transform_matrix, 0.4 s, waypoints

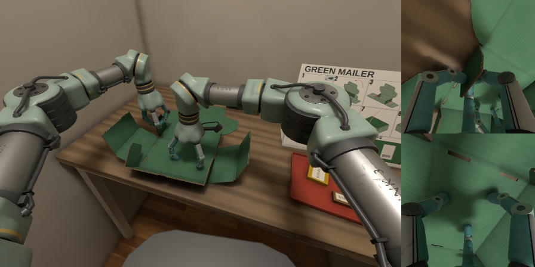R 510 107 817, -1 1 -100, -96 30 1, 81, tips 0 -48 147, 42 24 147, -42 24 147. L 628 255 845, -2 -17 -99, 80 -59 9, 1, tips 0 8 131, 10 -5 132, -6 -2 132. Base. Head 8 38. Camera 107 13 1246, 77 11 -62, 14 -99 0
right matrix: -0.295 -0.955 -0.010 0.510 -0.955 0.295 0.005 0.107 -0.002 0.011 -1.000 0.817; gripper: 0.081; thumb: 0.000 -0.048 0.147; index: 0.042 0.024 0.147; middle: -0.042 0.024 0.147
left matrix: 0.600 0.799 -0.016 0.628 0.787 -0.594 -0.167 0.255 -0.144 0.088 -0.986 0.845; gripper: 0.001; thumb: 0.000 0.008 0.131; index: 0.010 -0.005 0.132; middle: -0.006 -0.002 0.132
base: 0.000 0.000 0.000
head: 0.145 0.672

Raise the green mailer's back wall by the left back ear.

right matrix: -0.291 -0.957 0.000 0.510 -0.957 0.291 0.001 0.107 -0.001 0.000 -1.000 0.797; gripper: 0.085; thumb: 0.000 -0.049 0.147; index: 0.042 0.028 0.149; middle: -0.045 0.026 0.148
left matrix: 0.601 0.798 0.044 0.613 0.794 -0.590 -0.146 0.253 -0.091 0.122 -0.988 0.847; gripper: 0.009; thumb: 0.000 -0.007 0.120; index: -0.013 0.007 0.112; middle: 0.014 0.008 0.111
head: 0.147 0.672
